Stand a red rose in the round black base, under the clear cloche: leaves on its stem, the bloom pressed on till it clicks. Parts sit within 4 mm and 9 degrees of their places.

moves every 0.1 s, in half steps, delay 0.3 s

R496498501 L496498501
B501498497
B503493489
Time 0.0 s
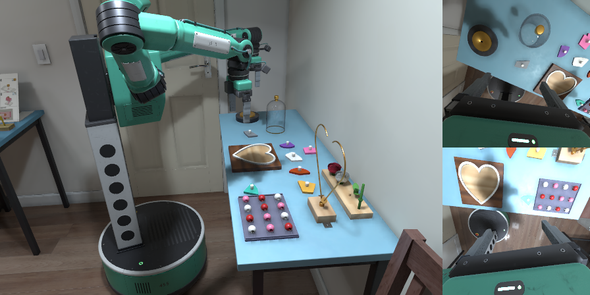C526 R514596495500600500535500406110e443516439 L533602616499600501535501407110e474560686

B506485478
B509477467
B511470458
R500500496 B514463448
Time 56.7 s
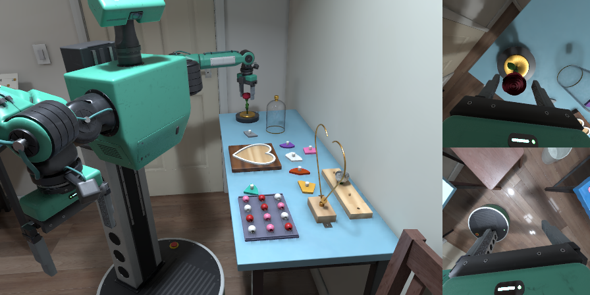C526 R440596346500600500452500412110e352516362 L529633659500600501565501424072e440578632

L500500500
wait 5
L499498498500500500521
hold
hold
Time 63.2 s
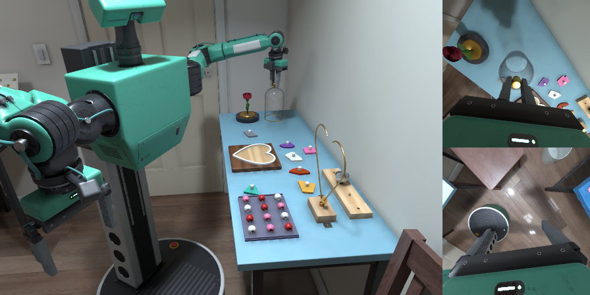C526 R441596346500600500452500412110e352516362 L559603621500600501566501424020e469566636

L445438567e443440486
L442442571
L441450573
L440458576500500500500
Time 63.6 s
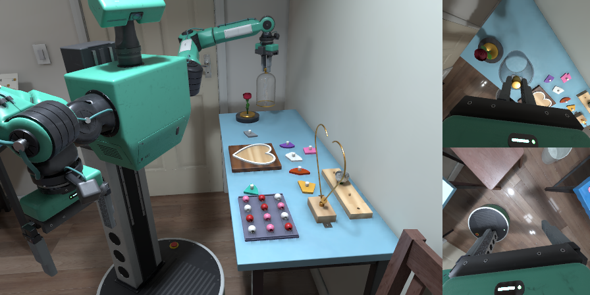C526 R440596346500600500452500412110e352516362 L550590633500600501566501424020e460553634

L439464574
L444472565
L456484552
L470498538
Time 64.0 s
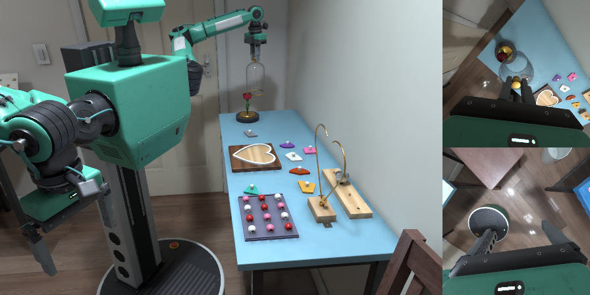C526 R440596346500600500452500412110e352516362 L537580648500600500565500424020e450548632

L483506522
L491508510
L495506504
L498504501
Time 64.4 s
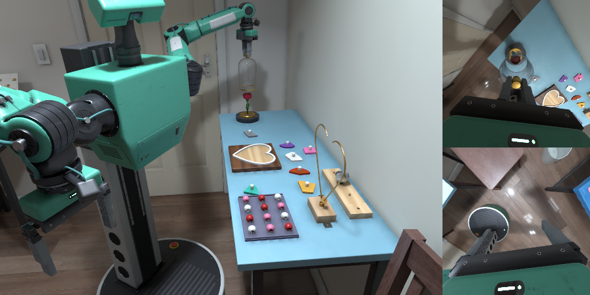C526 R440596346500600500452500412110e352516362 L529578659500600500565500424020e445548631

L497502499
hold
hold
hold
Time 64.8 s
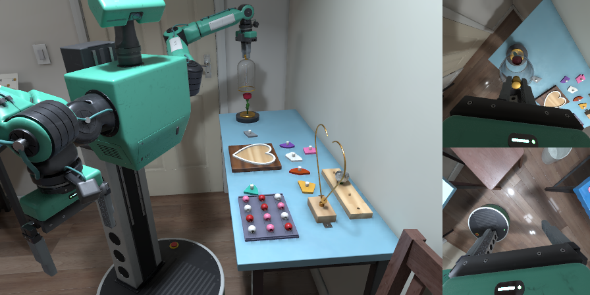C526 R440596346500600500452500412110e352516362 L528579660500600501565501424020e444549631

hold
hold
L501498497
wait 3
L501512497
L503530497
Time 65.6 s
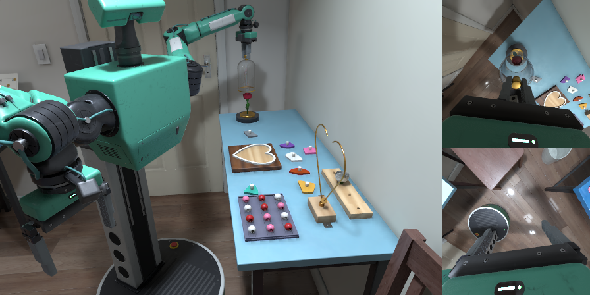C526 R440596346500600500452500412110e352516362 L529580659500600501565501424020e444549631

L503554497
L499570498
L497580499
L497582499
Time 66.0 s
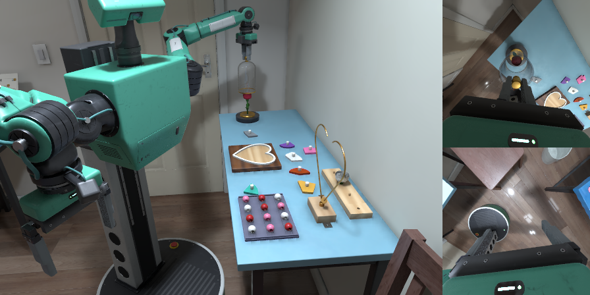C526 R440596346500600500452500412110e352516362 L529584659500600501565501424020e443551631

L500576500
L499564498e497528503
L499546498
L499530498
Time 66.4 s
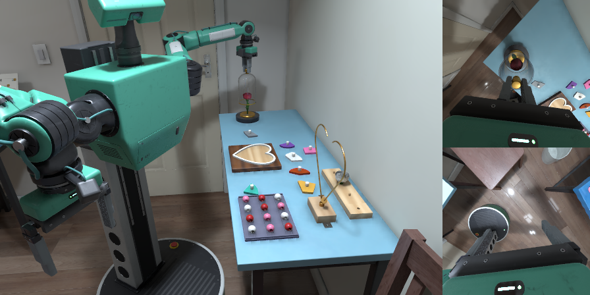C526 R440596346500600500452500412110e352516362 L529602659500600501565501424020e441557632

L499516498
L499508498
hold
hold
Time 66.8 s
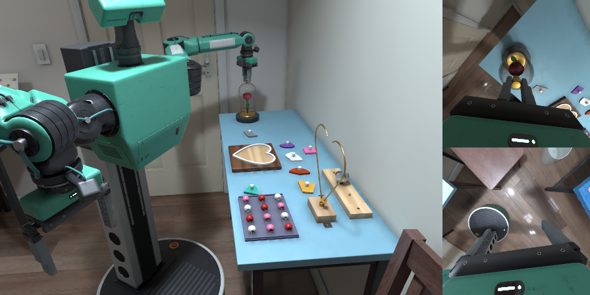C526 R440596346500600500452500412110e352516362 L529611659500600501565501424020e440560632

hold
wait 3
L498506501
L497514503
L498516501
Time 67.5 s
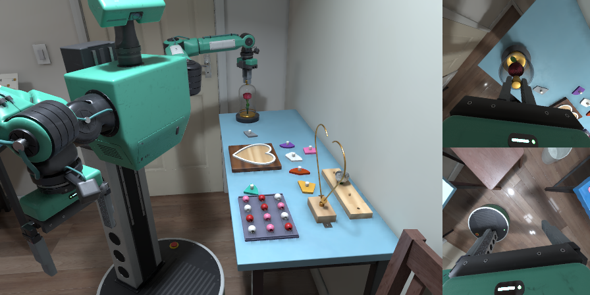C526 R440596346500600500452500412110e352516362 L529613659500600501565501424020e440561632

L497512499
L499508498
L500506500
hold
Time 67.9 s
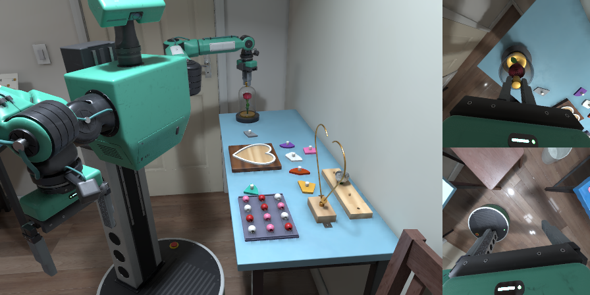C526 R440596346500600500452500412110e352516362 L529616659500600501565501424020e440561632

hold
hold
L498502501500500500527
hold
hold
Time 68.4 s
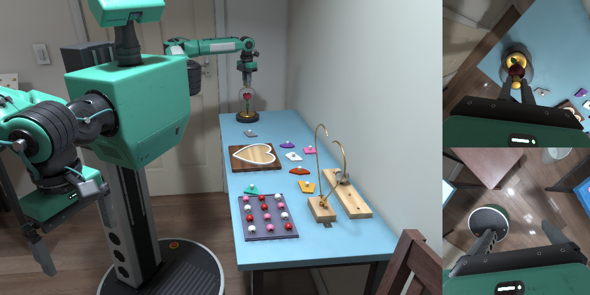C526 R440596346500600500452500412110e352516362 L529617659500600501565501424020e440562632

hold
L499490498
L499478498
L499460498
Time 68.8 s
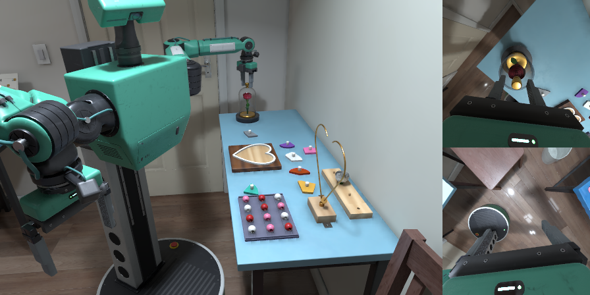C526 R440596346500600500452500412110e352516362 L529617659500600501565501424047e440562632

L499440498
L497432499
L498440501
L500454500e504494500
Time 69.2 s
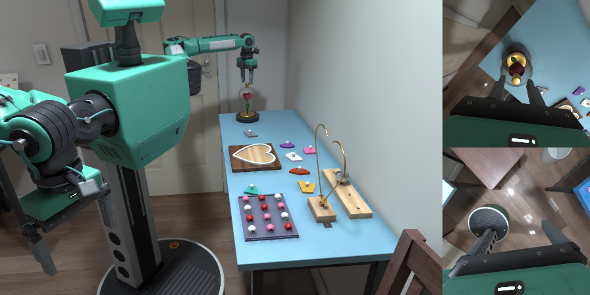C526 R440596346500600500452500412110e352516362 L529611659500600501565501424047e440560632

L500468500e504496500
L500480500
L498488501
L497492499
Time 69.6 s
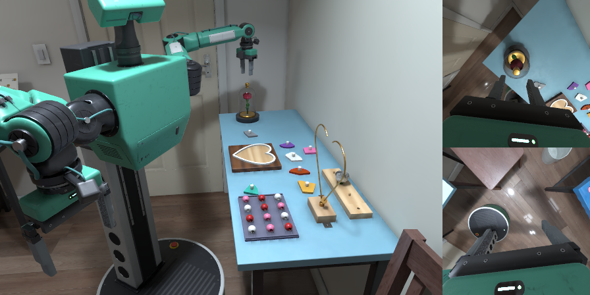C526 R440596346500600500452500412110e352516362 L529600659500600501565501424047e441556632

L497494499
hold
L500498500
hold
